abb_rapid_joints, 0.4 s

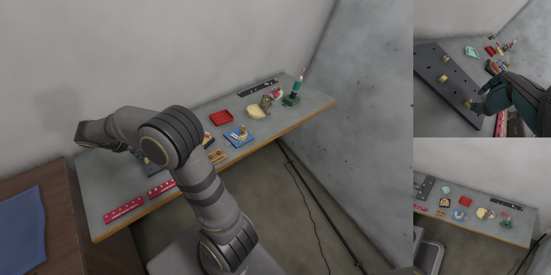R joints -4 26 18 96 -42 82 131, 467 26 62, 1 -2 -100, -8 -100 2, 13, tips 13 22 105, 13 57 106, 5 37 63. Torso joints 456. Base. Head -39 48. Camera 1 109 608, 52 -43 -74, -63 -78 0
MoveAbsJ [-4.0,26.0,17.8,96.2,-41.9,81.5,131.2], vmax, fine, tool0;
g_MoveTo 12.6;
Set_thumb [13.1,21.6,104.9];
Set_index [13.0,56.7,105.7];
Set_middle [5.3,36.8,62.5];
Set_torso [456.4];
Set_base [0.0,0.0,0.0];
Set_head [-39.1,47.6];

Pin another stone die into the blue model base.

MoveAbsJ [-4.2,26.8,17.7,96.1,-42.0,81.2,131.6], vmax, fine, tool0;
g_MoveTo 12.8;
Set_thumb [12.9,21.5,104.9];
Set_index [13.3,56.5,105.7];
Set_middle [5.2,36.6,62.9];
Set_base [0.1,0.2,0.0];
